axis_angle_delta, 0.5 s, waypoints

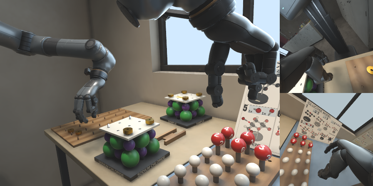R 502 -400 244, 0 0 -100, 92 -40 0, 40, tips 17 8 124, 27 84 125, 6 44 75, -13 40 67. L 419 95 117, -1 -2 -100, 90 44 -1, 38, tips 16 -20 123, 26 -74 124, 6 -74 124, -13 -40 67. Base. Camera 174 -570 329, 57 80 -20, 80 -59 -8

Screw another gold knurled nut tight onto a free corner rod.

right position: 0.0 0.0 0.0; gripper: 3.9; thumb: 0.0 0.0 0.0; index: 0.0 0.0 0.0; middle: 0.0 0.0 0.0; ring: 0.0 0.0 0.0
left position: -1.6 16.3 -6.0; rotation: 0.05 -0.01 -1.00 8.8; gripper: 3.7; thumb: 0.0 0.0 0.0; index: 0.0 0.0 0.0; middle: 0.0 0.0 0.0; ring: 0.0 0.0 0.0
base: 0.0 0.0 0.0
